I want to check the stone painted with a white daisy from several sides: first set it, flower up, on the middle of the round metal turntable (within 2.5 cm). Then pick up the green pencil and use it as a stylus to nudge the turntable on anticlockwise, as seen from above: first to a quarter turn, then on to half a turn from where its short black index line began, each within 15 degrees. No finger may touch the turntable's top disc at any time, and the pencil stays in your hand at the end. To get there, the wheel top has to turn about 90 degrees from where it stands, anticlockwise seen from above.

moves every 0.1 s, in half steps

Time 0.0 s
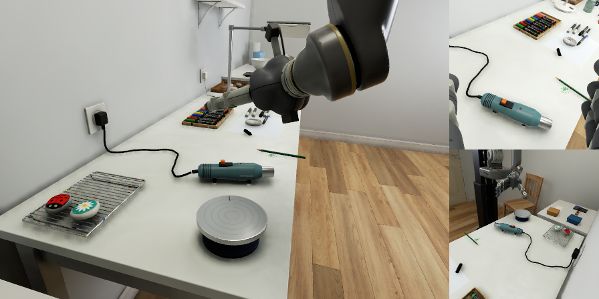C524 R515534395472540587593491534152t500408676i530590678m500590678r470590678e550409329

hold
Ri500503499r500503499
Ri500513494r500513494
Ri500520490r500520490
Ri500527483r500527483
Ri500521485r500521485
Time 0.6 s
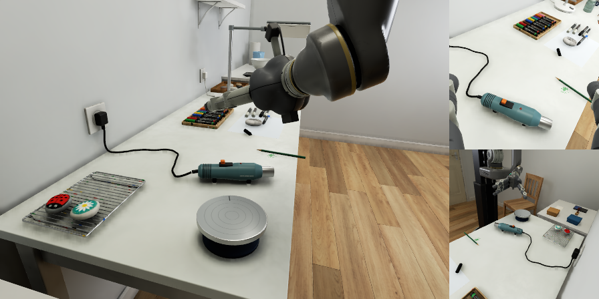C524 R515534395472540587593491534152t500407676i530615665m500590678r470615665e550409329

Ri500513490r500513490
Ri500507494r500507494
hold
Rt500501500m500499500
R492504495498498498500t500509500m500491500
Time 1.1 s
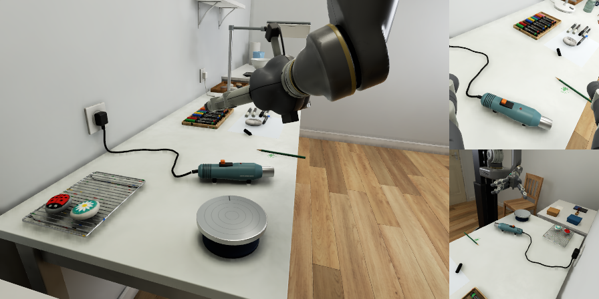C524 R515534395472540587593491535152t500408676i530625657m500589678r470625657e550409329

R477508490494494496500t500512500m500488500
R459514483490488493500t500511499m500489499
R446520476487484489500t500509499m500490499
R434526471485480487500t500507500m500489500
R420530466481476485500t500507500m500488500
